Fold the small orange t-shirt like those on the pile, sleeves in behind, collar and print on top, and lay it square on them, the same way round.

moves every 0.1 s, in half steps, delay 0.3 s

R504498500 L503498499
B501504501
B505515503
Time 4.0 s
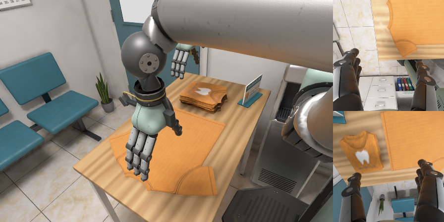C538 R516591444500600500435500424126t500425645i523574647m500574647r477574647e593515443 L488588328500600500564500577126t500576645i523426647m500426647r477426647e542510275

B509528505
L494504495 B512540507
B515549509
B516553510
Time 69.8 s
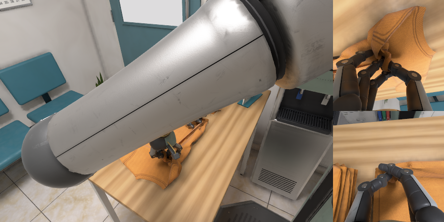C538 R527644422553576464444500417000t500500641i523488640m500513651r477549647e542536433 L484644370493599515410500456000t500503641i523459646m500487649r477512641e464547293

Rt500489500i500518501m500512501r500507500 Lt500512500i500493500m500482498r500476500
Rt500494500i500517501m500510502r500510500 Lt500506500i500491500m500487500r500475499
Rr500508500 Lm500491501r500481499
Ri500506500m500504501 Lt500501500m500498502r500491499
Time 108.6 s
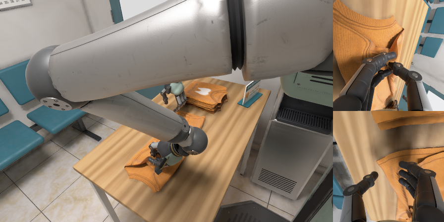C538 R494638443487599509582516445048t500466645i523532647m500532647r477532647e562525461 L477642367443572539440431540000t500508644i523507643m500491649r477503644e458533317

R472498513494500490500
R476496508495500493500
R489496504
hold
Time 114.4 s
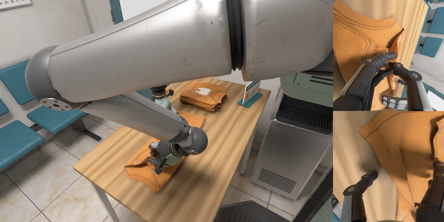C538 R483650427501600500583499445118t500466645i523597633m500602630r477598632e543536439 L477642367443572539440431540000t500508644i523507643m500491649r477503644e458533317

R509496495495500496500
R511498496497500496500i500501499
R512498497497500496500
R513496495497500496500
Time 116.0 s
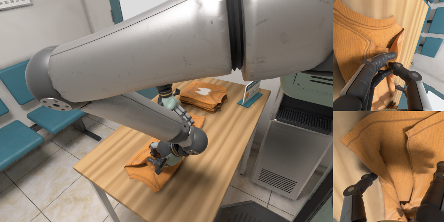C538 R494648422508600495584491447118t500466645i523602629m500602630r477602630e546534444 L477642367443572539440431540000t500508644i523507643m500491649r477503644e458533317

R525498503501492503500
R527498504500492500500
R528496507500492500500
R529498510499492502500
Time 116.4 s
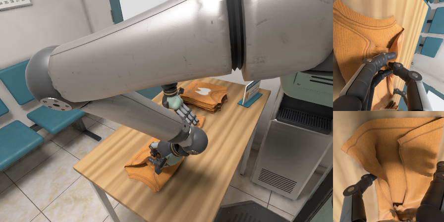C538 R498647422506600495587492450118t500466645i523602629m500602630r477602630e550533449 L477642367443572539440431540000t500508644i523507643m500491649r477503644e458533317

R527498509499494502500
R526500510502494501500
R525500512502492501500
R523500511499492502500
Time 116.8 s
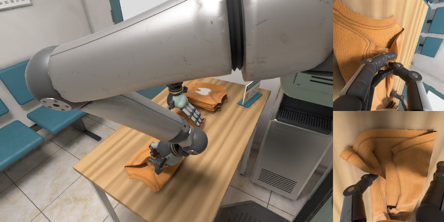C538 R504647424506600495590493456118t500466645i523602629m500602630r477602630e554532453 L477642367443572539440431540000t500508644i523507643m500491649r477503644e458533317

R522498513499492502500
R522498513502492501500
R522498513502494501500
R523498511499494502500
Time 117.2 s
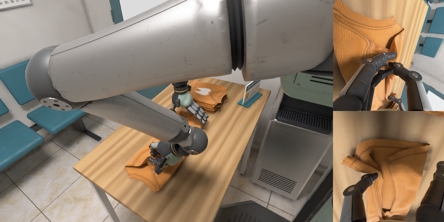C538 R509647426505600496592494461118t500466645i523602629m500602630r477602630e558531457 L477642367443572539440431540000t500508644i523507643m500491649r477503644e458533317

R522500509499494502500
R522500511502494501500
R522498509502494501500
R521498508
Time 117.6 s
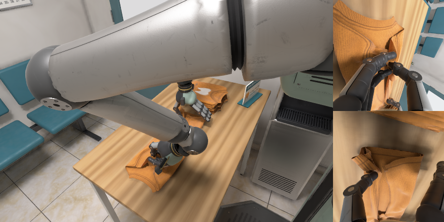C538 R514647429504600497594495466118t500466645i523602629m500602630r477602630e562530460 L477642367443572539440431540000t500508644i523507643m500491649r477503644e458533317

R519498507499496502500
R518498509499496502500
R519500507502496501500
hold
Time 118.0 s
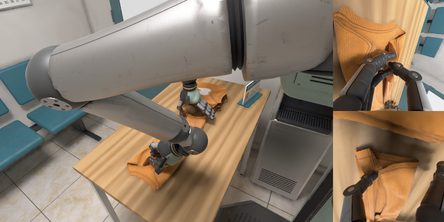C538 R518647431503600497595496470118t500466645i523602629m500602630r477602630e565529463 L477642367443572539440431540000t500508644i523507643m500491649r477503644e458533317

R504498500500500500500
hold
hold
hold
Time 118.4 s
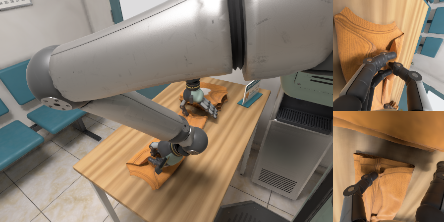C538 R521647433502600498596497473118t500466645i523602629m500602630r477602630e568529464 L477642367443572539440431540000t500508644i523507643m500491649r477503644e458533317

hold
R501494498t500481501i500470517m500470517r500471517 L503498499496500498500t500488494i500499500
R501488498t500479500i500467517m500467517r500467516 L503498499495500496500t500497497i500490503m500505497r500492502
R501484498t500485500i500469513m500469513r500469512 L503498495495498493500t500513500i500474504m500488498r500480503
R503484499t500496499i500481504m500481504r500481503 L504498497495500491500t500524501i500463503m500482498r500468503
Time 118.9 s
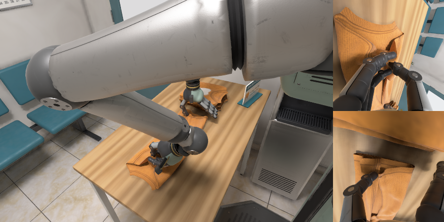C538 R521647433503600498596497472118t500466645i523601630m500601630r477601631e568529465 L477642367443572539440431541000t500508644i523507643m500491649r477503644e458533317

R503484499t500499499i500487501m500487501r500487501 L504498497495500493500t500526501m500482499r500475501
R501484498i500488500m500488500r500489500 L504496500496500494500t500518501i500481500m500483500r500482500
R501484498t500487500i500489500m500489500r500489500 L506500496495500493500t500509500m500490500r500490500
R500482500i500489500m500489500r500489500 L505498498495500491500e509524455
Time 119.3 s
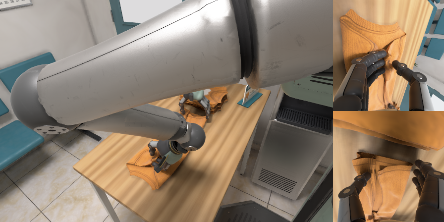C538 R521644433502600498596497472097t500450645i523564647m500564647r477564646e569527465 L478642367447577536436436543024t500522645i523480647m500480647r477481647e457536308

R500482500500496500500i500489500m500489500r500489500 L504498497493498488500
R498480499502492501500i500488500m500488500r500488500 L504498497489500486500
R497480501501492503500i500488500m500488500r500488500 L502500496488500483500
R495480502501492503500i500488500m500488500r500488500 L504500497488500483500
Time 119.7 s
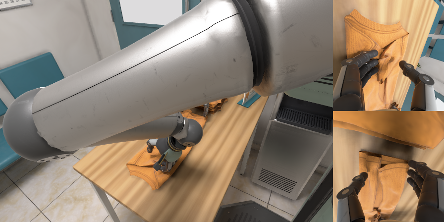C538 R521641433503600498596497473094t500439645i523551647m500551647r477551646e569525466 L479642366452582532432442545049t500534645i523468647m500467647r477468647e458540299

R494480504502492501500t500511500i500499500m500499500r500499500 L507500499488500483500
R492480503502492501500t500508500i500499500m500499500r500499500 L507500499488500483500
R490480502501490503500t500509500i500498500m500498500r500498500 L506500496488500483500e496490518
R490480502501490503500t500509499i500496500m500496500r500496500 L507500495488500483500
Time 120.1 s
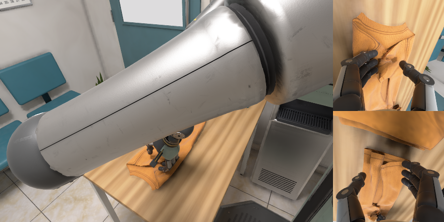C538 R520636433501600499598499479082t500437645i523537647m500537647r477537646e569522467 L479642366463590525426456550050t500535645i523467647m500467647r477467647e461545293

R492482503502490501500t500511500 L509502495490500484500
R492482503500488500500t500512500 L511502496490500484500
R491480505500488500500t500512500 L511502496490500484500
R488480505500488500500t500503500m500499500e489482495 L511502496489500486500
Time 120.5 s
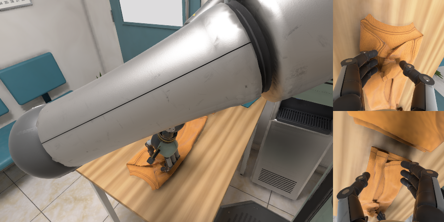C538 R517632434500600500599500486069t500448645i523535647m500535647r477535646e569519467 L481643365475595516421470553050t500535645i523467647m500467647r477467647e460544295

R488482505500488500500t500505500i500496500m500496500r500496500e489482495 L512502495489500486500
R491486505500488500500t500501500i500499500m500499500r500499500 L512502493491500487500
R491488505500486500500t500505500 L515502492493500488500
R491486505500486500500t500502500 L514500494494500490500
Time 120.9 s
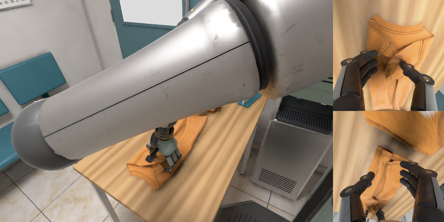C538 R514628435500600500600500495058t500458645i523534647m500534647r477534646e567516466 L483644364486599509418484555050t500535645i523467647m500467647r477467647e460543298

R494490504500488500500t500506499i500498499m500498499r500498499 L518500491
R496490505500488500500t500501500i500501500m500501500r500501500 L521500488497500496500
R495490506500488500500t500501500i500501500m500501500r500501500 L524500487
R493492505500488500500t500501500 L524500487499500497500
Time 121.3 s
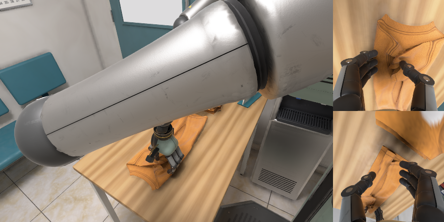C538 R512626436500600500600500506054t500461645i523533647m500533647r477533646e566513465 L486644362495600503417494555050t500535645i523467647m500467647r477467647e460543299

R494492504500488500500 L524500487497500496500
R495492502502488501500 L522498486
R496494503502488501500 L522498486499500497500
R496494503500488500500 L521500488499500497500
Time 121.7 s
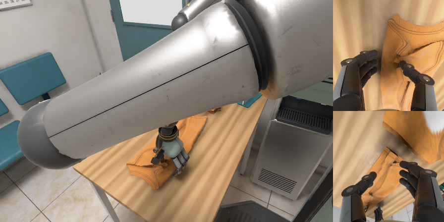C538 R511624437501600499599499515052t500463645i523533646m500533646r477533646e565512465 L491645359497600502417496555050t500535645i523467647m500467647r477467647e460544299

R496494503499488502500 L520500490497500496500
R498496504499488502500 L518498491
R498496504500488500500 L515494492
R497494501500490500500 L512490493
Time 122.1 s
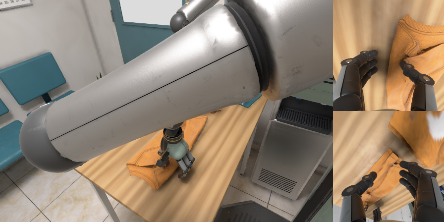C538 R509623438500600500597500524052t500464645i523534646m500533646r477533646e564510464 L496645357499600501417499555050t500535645i523467647m500467647r477467647e461545298

R497494501500492500500 L512484493
R497496501500492500500 L510478494
R499496502500490500500 L511472496e488476512
R499496502500490500500 L511468496e483462521
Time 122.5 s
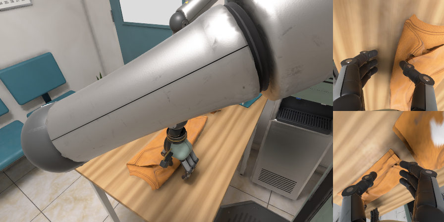C538 R508623439500600500595500532052t500464645i523534646m500533646r477533646e564509464 L498643355500600500417500555050t500535645i523467647m500467647r477467647e461546298

R499496502500492500500 L509464495e485458522
R499496502500492500500 L509462495e486456520
R500498500500492500500 L508462497e487452522
R500498500500492500500 L506464496e489454519
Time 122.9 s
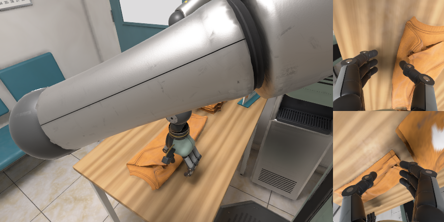C538 R507622440500600500592500539052t500464645i523534646m500533646r477533646e564509464 L500637354499600500417499555050t500535645i523467647m500467647r477467647e459541301

L504476497e494470513
hold
hold
hold
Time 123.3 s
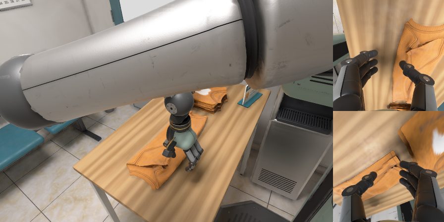C538 R507622440501600500590500544052t500464645i523534646m500533646r477533646e563508464 L501630354499600500417499555050t500535645i523467647m500467647r477467647e456531305

hold
R501498498500496500500t500499500i500502500m500502500r500502500 L509498513500492500500t500502500i500498500m500498500r500498500
R501500498500492500500 L516496526500482500500i500497500r500497500
R503502499500490500500 L519494534500476500500t500502500m500498500e505494545
R503504499500490500500 L520494536502474501500e506484552
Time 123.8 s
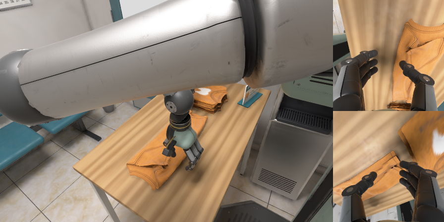C538 R507622440501600500590500544052t500464645i523534646m500533646r477533646e563508464 L501629353499600500417500555050t500535645i523467647m500467647r477467647e456530305

R503504499500488500500 L521496539502472501500e509490554
R501504498498488499500 L521496539500470500500t500501500e512500548
R502504496498488499500 L522496542500468500500e514494554
R502504496500486500500 L525496545502468501500e516486559
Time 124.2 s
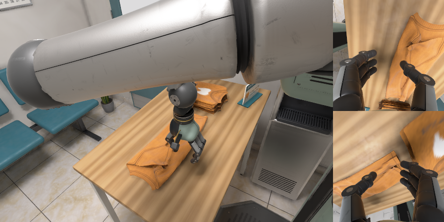C538 R507622440501600500587499550054t500463645i523535646m500535646r477535646e562508463 L505628360499600501409499541053t500536645i523465647m500465647r477465647e457529315

R501506498500486500500 L525498550502466501500e518492555
R501506498500486500500 L523498549502464501500
R502508496498486499500 L523498549502464501500e523500549
R500508496498486499500 L524498552502464501500e526486557
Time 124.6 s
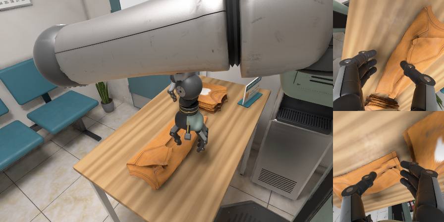C538 R507624439502600499581499558054t500463645i523535646m500535646r477535646e562508463 L509628370499600501402498518054t500537645i523465647m500465647r477465647e460527327

R501508498500486500500 L523498553502464501500e527490553
R501510498500486500500 L524498556502464501500e527504544
R502510496498488499500 L523500558503464499500e531512542
R503510495498490499500 L521504562503464499500e533510543
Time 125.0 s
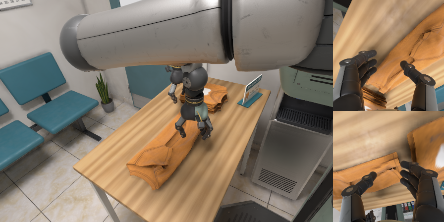C538 R507626439502600498574500567054t500463645i523535646m500535646r477535646e560509462 L514628382498600502401498490054t500537645i523465647m500465647r477465647e465526339

R503512495498490499500 L521504566502464501500e536496549
R502512496499490497500 L521504566504466502500e542492551
R502512496498492499500 L519508562504466502500e540504542
R501514494500492500500 L517510557503466499500
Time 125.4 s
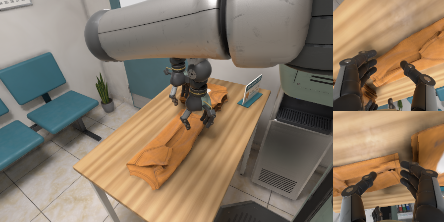C538 R507628439503600498568500574054t500463645i523535646m500535646r477535646e559510461 L519629395497600502407498463054t500537645i523465647m500465647r477465647e472527349

R501514494500490500500 L516510550503466499500
R501514494498490499500 L514510545504468502500
R503516495498492499500e499522497 L513510537504472502500
R502518496500494500500e499526497 L512512530502474501500
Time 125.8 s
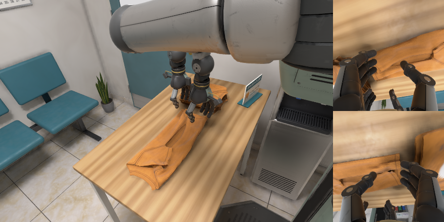C538 R507632438504600497562500578054t500463645i523535646m500535646r477535646e557512460 L523630410496600503421498439054t500537645i523465647m500465647r477465647e481528359

R502518496e495524496 L509518522502482501500
R501520494500498500500 L508524520503490499500
R500522496500498500500 L506530514503492499500
R502522496 L504530511502494501500
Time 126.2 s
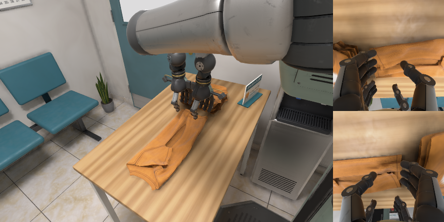C538 R507636438505600496557500582054t500463645i523535646m500535646r477535646e557515459 L525633419494600503437499423054t500537645i523465647m500465647r477465647e489532364

R502522496500498500500 L505530509500494500500
R501518498 L505526507500494500500
R502510496 L504516502
hold
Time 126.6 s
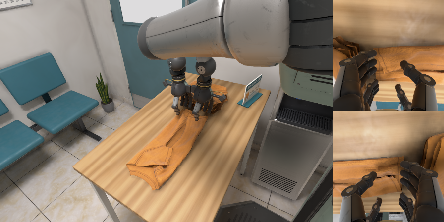C538 R507641437505600496556500583054t500463645i523535646m500535646r477535646e556519458 L527640423494600504442500418054t500537645i523465647m500465647r477465647e494536366

hold
R501498498 L499498497
hold
R498500499503500499500 L501502494503500499500
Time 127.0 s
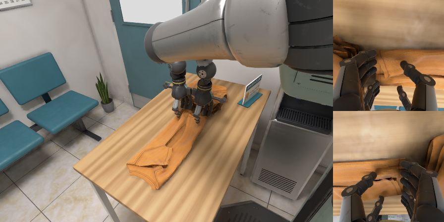C538 R507644437505600496556501583054t500463645i523535646m500535646r477535646e556521457 L527644424494600503444500417054t500537645i523465647m500465647r477465647e496539367

R496504500 L503504490
R495506497503500499500 L502504487501500498500
R495504497 L503504488501500498500
R496504498503500499500 L503506488503500499500
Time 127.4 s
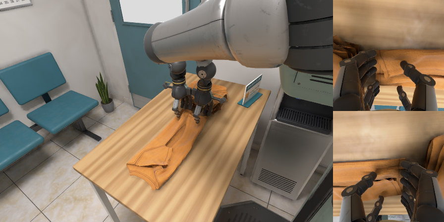C538 R507644438505600496556500583054t500463645i523535646m500535646r477535646e555521457 L527644424495600504444500417054t500537645i523465647m500465647r477465647e496539366

R496506498503500499500 L503508490503500499500
R496508498503500499500 L503508490504500497500
R496508498503500499500 L502506492
R499506497503500499500 L498506495501500498500
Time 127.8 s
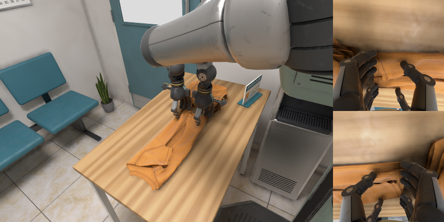C538 R506645438506600498556498583054t500463645i523535646m500535646r477535646e554522455 L528645422495600505444502417054t500537645i523465647m500465647r477465647e494540365

R501506498e500514496 L499508497
R501506498e503522499 L501508498
R501506498e504520500 L503506499
hold
